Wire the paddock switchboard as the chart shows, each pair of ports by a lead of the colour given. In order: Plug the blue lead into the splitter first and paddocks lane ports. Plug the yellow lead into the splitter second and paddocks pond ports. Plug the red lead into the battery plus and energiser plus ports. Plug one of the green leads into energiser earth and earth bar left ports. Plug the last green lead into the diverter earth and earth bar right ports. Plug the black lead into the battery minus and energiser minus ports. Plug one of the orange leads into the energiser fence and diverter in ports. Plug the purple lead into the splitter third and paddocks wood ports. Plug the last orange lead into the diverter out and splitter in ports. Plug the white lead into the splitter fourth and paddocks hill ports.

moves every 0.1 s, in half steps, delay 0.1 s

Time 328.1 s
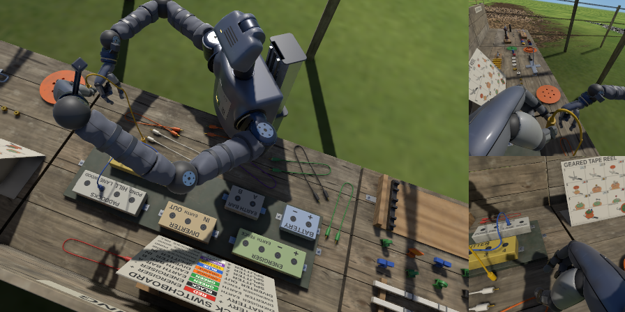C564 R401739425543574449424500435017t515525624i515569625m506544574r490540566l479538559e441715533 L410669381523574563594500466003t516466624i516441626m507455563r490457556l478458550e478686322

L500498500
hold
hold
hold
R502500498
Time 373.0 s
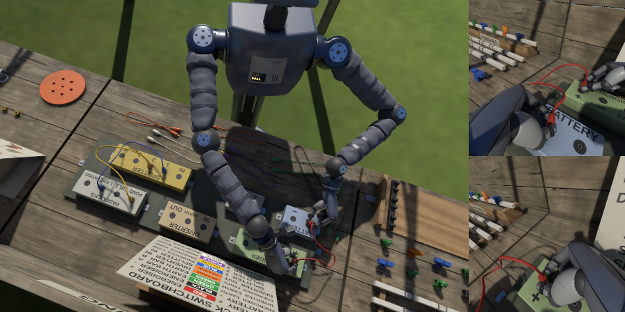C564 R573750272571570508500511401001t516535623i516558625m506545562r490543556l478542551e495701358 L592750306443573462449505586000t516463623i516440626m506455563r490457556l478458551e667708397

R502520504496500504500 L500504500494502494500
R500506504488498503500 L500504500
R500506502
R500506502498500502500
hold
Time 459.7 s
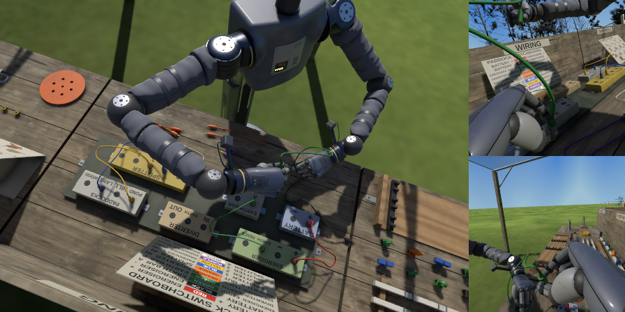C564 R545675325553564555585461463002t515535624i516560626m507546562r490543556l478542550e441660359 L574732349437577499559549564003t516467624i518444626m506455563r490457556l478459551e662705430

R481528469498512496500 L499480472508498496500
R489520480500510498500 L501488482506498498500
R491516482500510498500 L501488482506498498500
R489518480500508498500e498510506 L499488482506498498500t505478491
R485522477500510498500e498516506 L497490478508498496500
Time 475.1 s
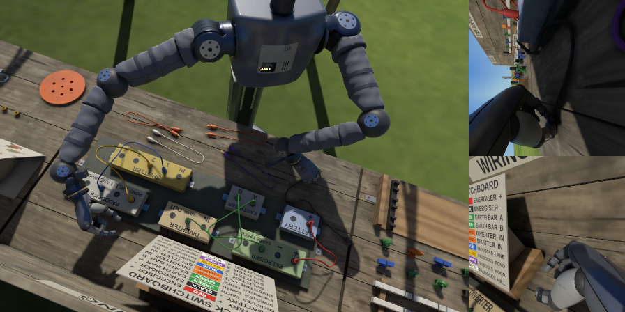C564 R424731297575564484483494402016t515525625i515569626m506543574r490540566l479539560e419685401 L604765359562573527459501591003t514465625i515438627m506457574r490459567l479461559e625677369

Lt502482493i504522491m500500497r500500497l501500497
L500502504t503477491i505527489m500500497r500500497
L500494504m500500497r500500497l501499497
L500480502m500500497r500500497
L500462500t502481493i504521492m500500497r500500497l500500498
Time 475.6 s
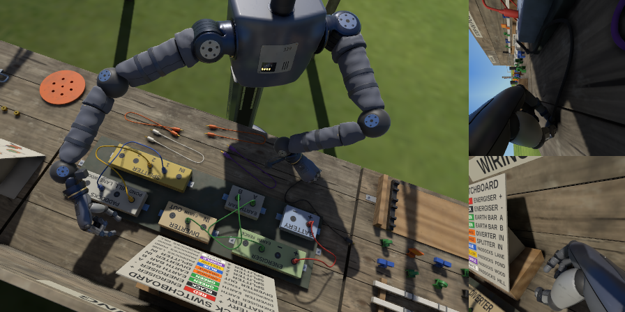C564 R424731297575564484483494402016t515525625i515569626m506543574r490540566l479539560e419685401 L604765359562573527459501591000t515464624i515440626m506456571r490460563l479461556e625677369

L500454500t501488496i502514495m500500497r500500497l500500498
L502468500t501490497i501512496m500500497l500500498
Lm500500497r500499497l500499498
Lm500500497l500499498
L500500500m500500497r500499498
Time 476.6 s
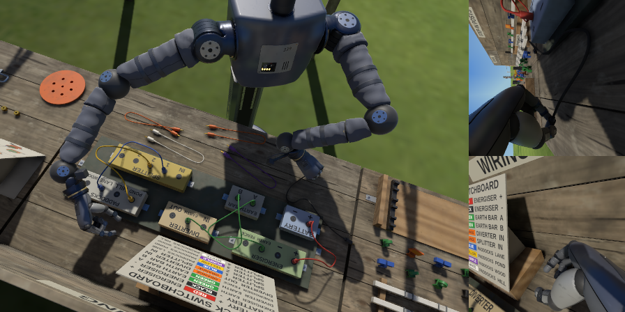C564 R424731297575564484483494402016t515525625i515569626m506543574r490540566l479539560e419688401 L604757359562573528459500591002t515464624i515440626m507455563r490458556l478458551e628672369

Re514532499 L500500500
Re518534499
Re518534495
Re520534493
R502498500e520532495 L498494500
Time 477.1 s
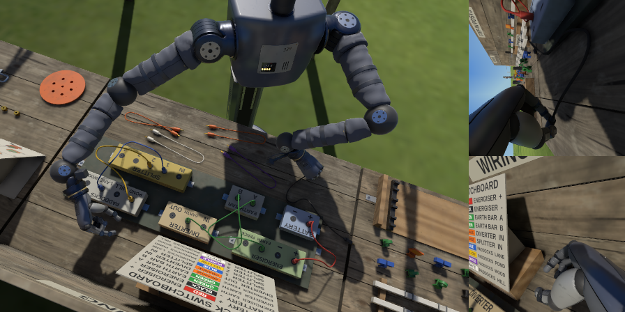C564 R424731297575564484483495402016t515525625i515569626m506543574r490540566l479539560e423696401 L604757359562573528459500591002t515464624i515440626m507455563r490458556l478458551e628672369

R512496503502500500500e512520505 L490472502500500502500
R528494509504500500500e497506520 L482450499498500506500
R557490518508500500500 L488434492493500516500
R585486528512500499500 L499428482489500526500
R601484532514500499500 L509432474487502531500
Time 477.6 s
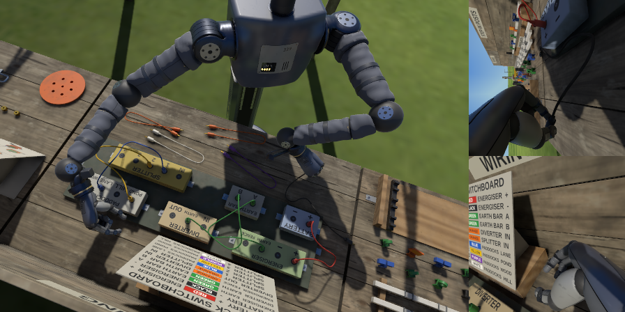C564 R430730299575565486483498401016t515525625i515569626m506543574r490540566l479539560e425701404 L601748358558577526459500591002t515464624i515440626m507455563r490458556l478458551e631666369

R605486530514502499500 L517442473487504531500e571442535
R603488530514502499500 L519450473487504529500
R601490530514502499500e481472523 L519452473487504529500
R599490530512502501500e483468513 L519452475489504530500
R601492532510502500500e488474505 L521454475489506530500
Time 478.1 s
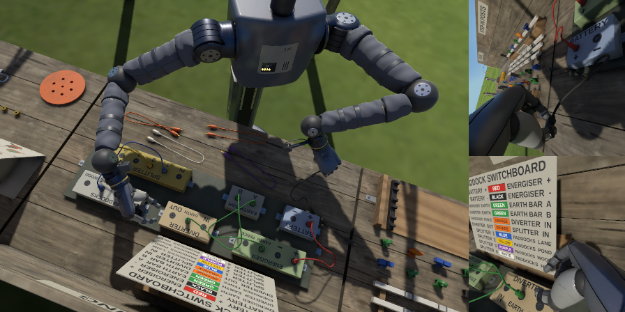C564 R458726307575566493481511402016t515525625i515569626m506543574r490540566l479539560e420696415 L604733351534593514462500592002t515464624i515440626m507455563r490458556l478458551e650652379

R601492532510502498500e490476498 L523458477489506530500
R601494532510504498500e495482488 L525456479489504530500
R599494530508504500500 L523456481489504530500
R599494532508502500500 L521456481489506532500
R599496532508502498500 L521458483489506532500
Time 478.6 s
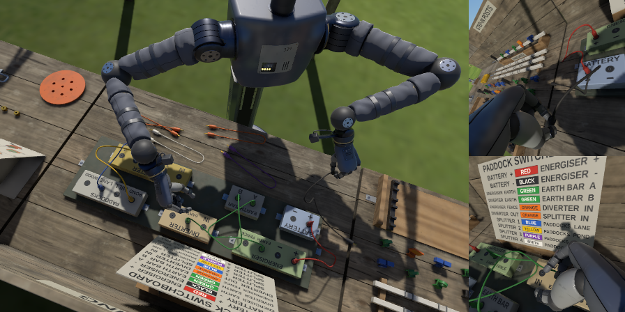C564 R485725316574567497479519404016t515525625i515569626m506543574r490540566l479539560e417691413 L609721344507600503466500594002t515464624i515440626m507455563r490458556l478458551e668648397

R601498532506504500500 L523456485489506530500
R601498532504504500500 L523456487491506530500
R599500532504504500500 L520456489491504532500
R599502532504504502500 L518456491491504532500
R601502534 L518454493491506530500
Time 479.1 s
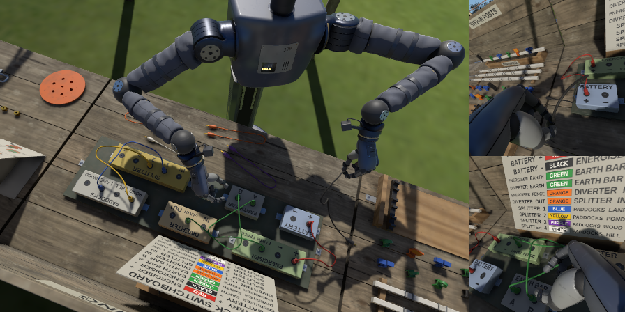C564 R512724325574567498476524406016t515525625i515569626m506543574r490540566l479539560e426704405 L613709340478597494471500596002t515464624i515440626m507455563r490458556l478458551e680650417

R601504534500502502500 L518452495491506530500e518504559
R599506534498504504500 L516452501493506532500e516504559
R599508534498504504500 L514450505493506532500
R601510534496504504500 L512448507493506530500
R601512534494504506500 L510444510493506528500
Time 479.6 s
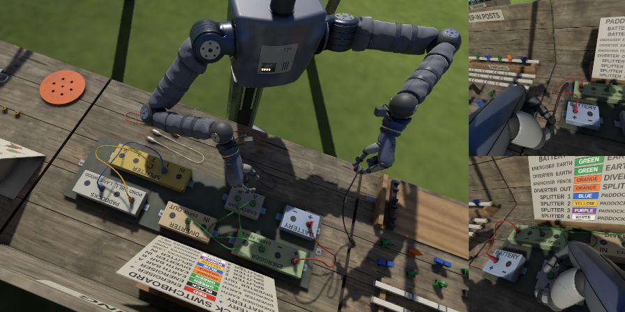C564 R539726334572569495472523407016t515525625i515569626m506543574r490540566l479539560e448722396 L617695339451587488477500597002t515464624i515440626m507455563r490458556l478458551e685652432

R599516536492504506500 L507442516495506526500
R597522536488504507500 L503438524497506520500
R593526536486502509500e586528504 L497436530497504512500t500489496r500499500
R585532534484502509500e574520507 L490436536
R573538529484502509500e559518515 L488440538
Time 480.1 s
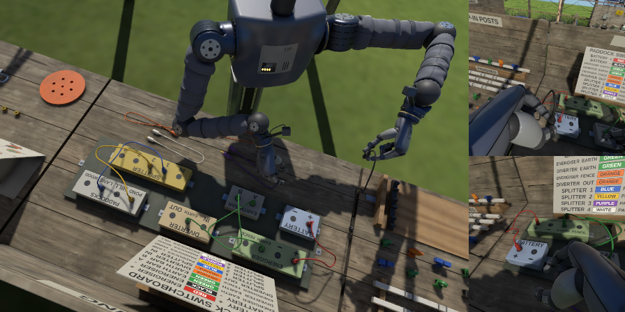C564 R566731344567573487468513406016t515525625i515569626m506543574r490540566l479539560e474734393 L618679344435575488482500598002t515464624i515440626m507455563r490458556l478458551e686654443

R549540520486502507500e535514518 L489456532t501486496i503515495
R527536513490500504500e513508515 L491474524t501484495i503517494
R512522507494500502500 L493490512t501482494i503519493
L498496502t501489496i502512496
hold
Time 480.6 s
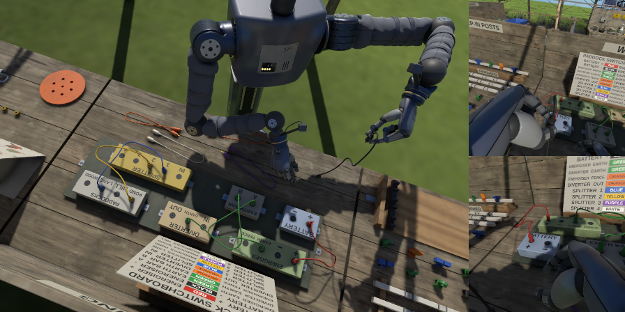C564 R578740348563574477466500406016t515525625i515569626m506543574r490540566l479539560e483737397 L615669351434574487482500598002t515464624i515440626m507455563r490457556l478458551e686653447

hold
hold
hold
hold
hold
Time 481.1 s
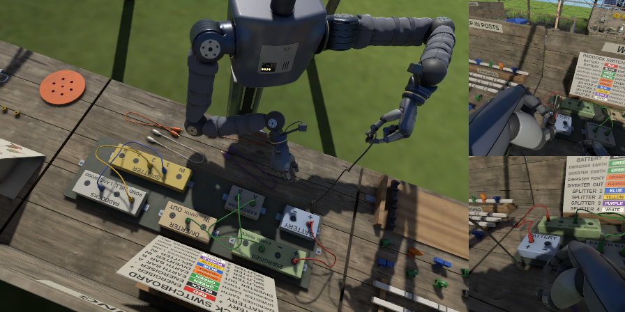C564 R578740348563574477466500406016t515525625i515569626m506543574r490540566l479539560e483737397 L615668351434574488482500598002t515464624i516440626m507455563r490457556l478458551e686653447

hold
hold
hold
hold
hold
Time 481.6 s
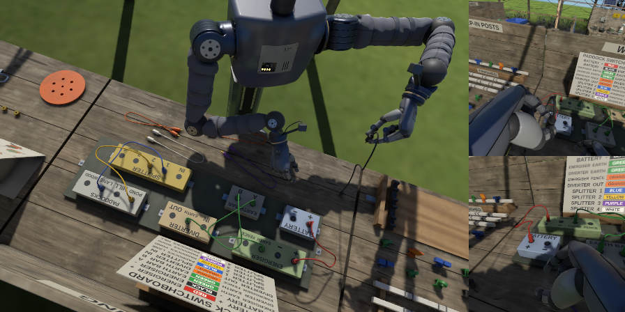C564 R578740348563574477466500406016t515525625i515569626m506543574r490540566l479539560e483737397 L615669351434574488482500598002t515464624i516440626m507455563r490457556l478458551e686653447

hold
hold
hold
hold
hold
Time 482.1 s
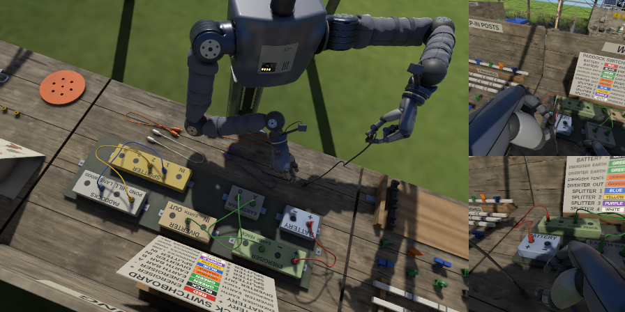C564 R578740348563574477466500406016t515525625i515569626m506543574r490540566l479539560e483737397 L615669351434574488482500598002t515464624i516440626m507455563r490457556l478458551e686653447

hold
hold
Lt503489497i501512496
hold
hold
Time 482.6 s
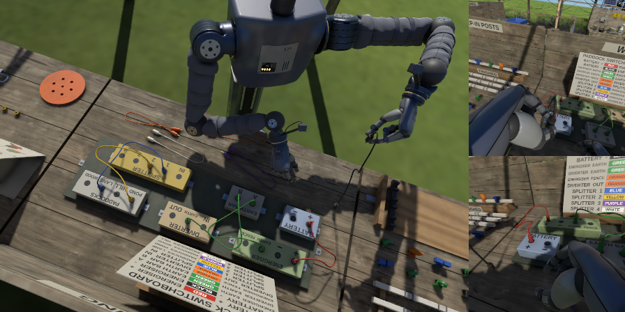C564 R578740348563574477466500406016t515525625i515569626m506543574r490540566l479539560e483737397 L615669351434574488482500598002t515464624i516440626m507455563r490457556l478458551e686653447

hold
hold
Lt500488496
hold
hold
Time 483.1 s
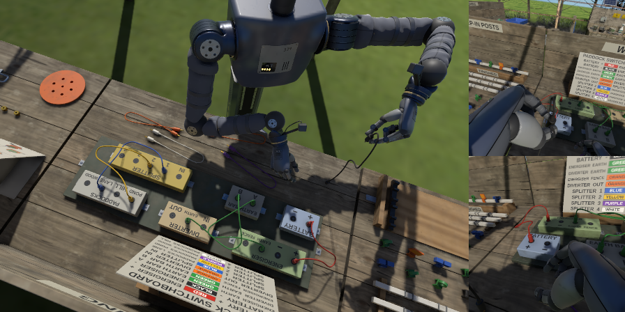C564 R578740348563574477466500406016t515525625i515569626m506543574r490540566l479539560e483737397 L615669351434574488482500598002t517464624i516440626m507455563r490457556l478458551e686653447

hold
hold
hold
hold
hold
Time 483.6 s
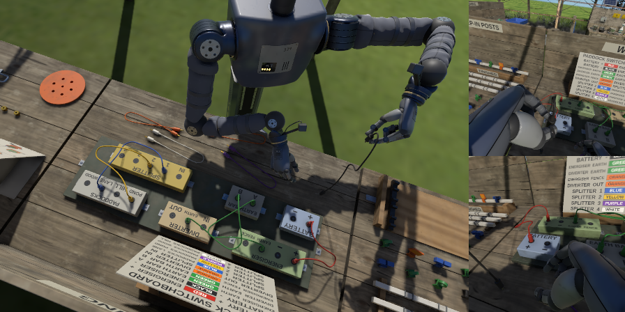C564 R578740348563574477466500406016t515525625i515569626m506543574r490540566l479539560e483737397 L615669351434574488482500598002t516464624i516440626m507455563r490457556l478458551e686653447

hold
hold
Lt499489496
hold
hold
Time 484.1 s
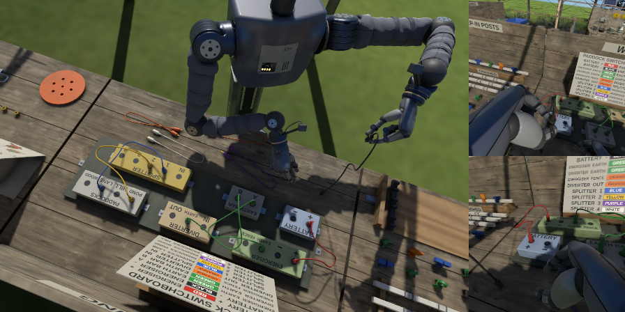C564 R578740348563574477466500406016t515525625i515569626m506543574r490540566l479539560e483737397 L615669351434574488482500598002t516464624i516440626m507455563r490457556l478458551e686653447

hold
hold
hold
hold
R518508493
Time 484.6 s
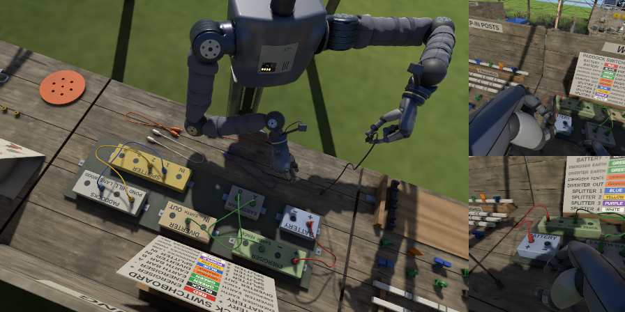C564 R578740348563574477466500406016t515525625i515569626m506543574r490540566l479539560e483737397 L615669351434574488482500598002t515464624i516440626m507455563r490457556l478458551e686653447

R539516488
R555524484500500498500
R565528481e550498490
R569532479500500498500e557494488
R567532479e556494490
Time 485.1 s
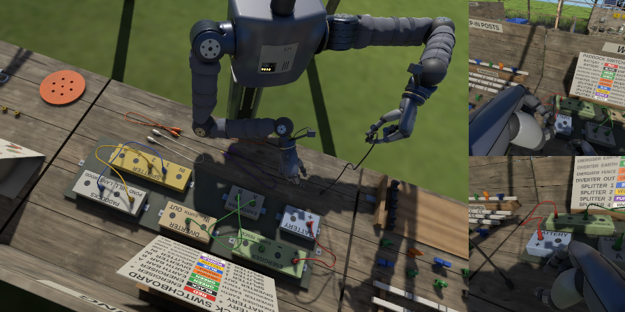C564 R589745345563574477466500406016t515525625i515569626m506543574r490540566l479539560e492737396 L615669351434574488482500598002t515464624i516440626m507455563r490457556l478458551e686653447

R563534481502500498500e552494494
R557532482e546494496
R543528488500500498500e534492495
R530524491e521490485
R522522491e513486475
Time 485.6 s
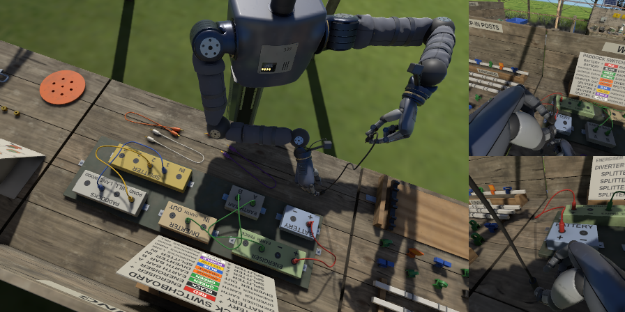C564 R605753340565573478466502406016t515525625i515569626m506543574r490540566l479539560e506735394 L615669351434574488482500598002t515464624i516440626m507455563r490457556l478458551e686653447

R518522493e509484470
R514518495e507486474
R510512496e505490482
Re502494490
hold
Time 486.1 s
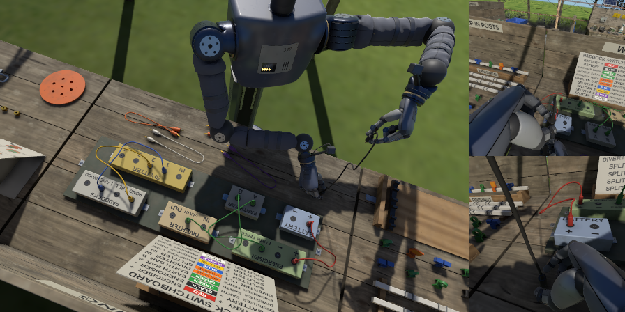C564 R610759338565573478466501406016t515525625i515569626m506543574r490540566l479539560e508732387 L615669351434574488482500598002t515464624i516440626m507455563r490457556l478458551e686653447

hold
hold
Rt500505500i500496500
Rt500506500i500495500
Rt500506500i500495500
Rt500506500i500494500 Lt502489497
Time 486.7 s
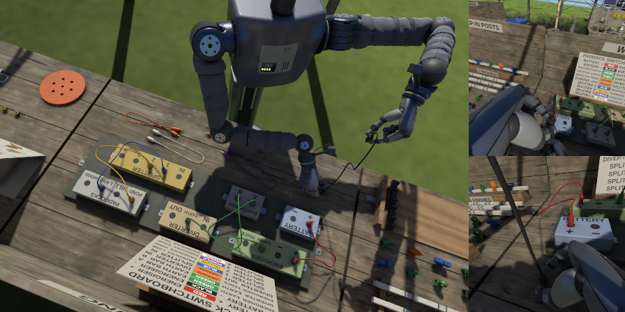C564 R610759338565573478466501406011t515529625i515566626m506543574r490540566l479539560e508731387 L615669351434574488482500598002t515464624i516440626m507455563r490457556l478458551e686653447

Rt500505500i500494500
Rt500505500i500494500
Rt500502499i500498499
Rt501510497i502490497m500500498r500500499l500500499
Rt502518493i503483493m500500497r500500497l500500497
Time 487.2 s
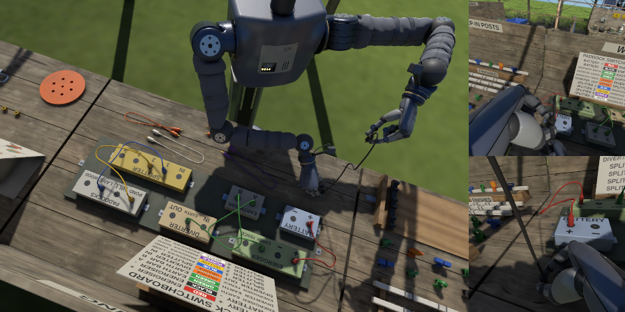C564 R610759338565573478466501406003t515534625i515561626m506543575r490540566l479539560e508731387 L615669351434574488482500598002t516464624i516440626m507455563r490457556l478458551e686653447

Rt502524491i504478491
Rt502523491m500500497r500500497
R500494500i503478491m500500497r500500497l501501498
R500486500t503522491m500500497l501501498e499490484
R500476500m500500497r500500497l501501498e497484472
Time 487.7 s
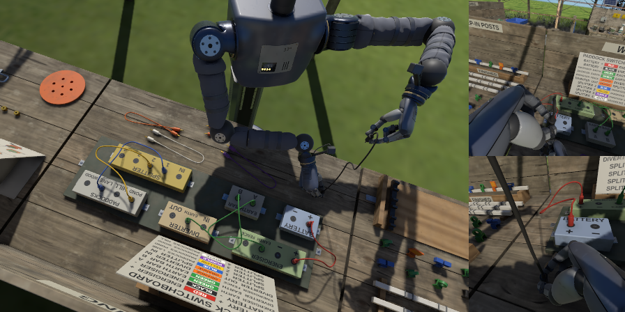C564 R610758338565573478466501406001t514536624i516559625m506544570r490540562l479540556e508731387 L615669351434574488482500598002t516464624i516440626m507455563r490457556l478458551e686653447

R500474500m500500497l500500498e499486476
R500484500m500500497r500501497l500500498
hold
R498498500m500500497r500501498l500501498
hold
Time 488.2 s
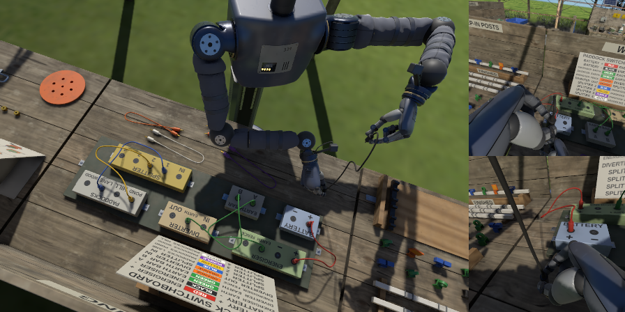C564 R610754338565573478466501406000t514536624i516560625m506544566r490541558l479540553e508729383 L615669351434574488482500598002t516464624i516440626m507455563r490457556l478458551e686653447

R500496500
R500476498m500501498r499501499l500501499 L496494496498500500500
R498450496 L492490490496500500500
R493426486500496500500e497482472 L485494477490494500500
R485412473500492502500e490472458 L473504465484490497500
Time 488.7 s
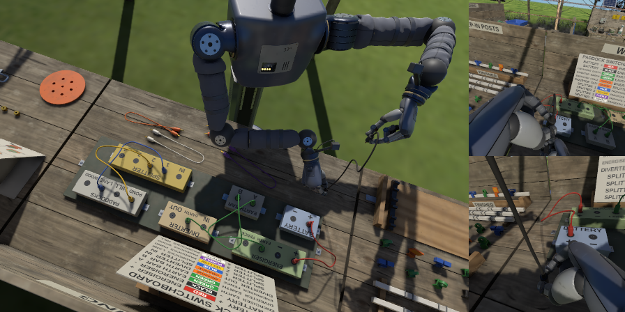C564 R610749338565573478466501406001t514536624i516560625m506545563r490542556l478542551e508728382 L615667350434574487482502598002t516464624i516440626m507455563r490457556l478458551e686653446

R476412459500488502500e480466453 L462518450480486497500
R470418449502484502500e472464451 L454528442476484497500t500489497
R462426440502482502500e462462450 L451540438476482497500t500488496i502514496
R459434436500480502500e454460452 L447548436478482497500t500485495i502516495
R455446432500480500500t505521491r500501499e448460458 L447554436480480497500t501483494i503518493
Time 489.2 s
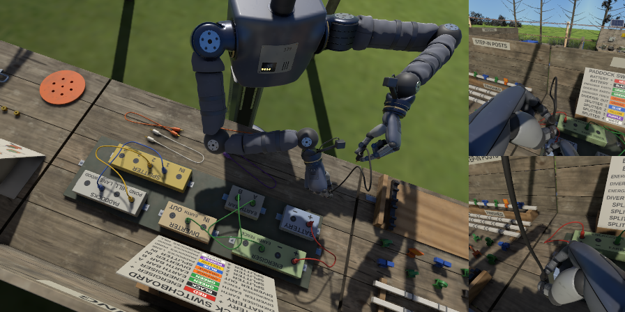C564 R603726327565574486478502403001t514536624i516560625m506545562r490542556l478542551e502719369 L605673336439572465470520593002t515464624i516440626m507455563r490457556l478458551e685650432

R451456428500480500500 L447558436482480497500t502481493i504520492
R445466426500478500500 L446562440486478499500t503479492i504522491
R441474423500476502500 L448566446490478502500t503476490i504524490
R437484423500476502500e467480487 L450570452496478504500e444546406
R435494423500476500500e443462482 L454576456500476506500t503480492i504520492e440544415
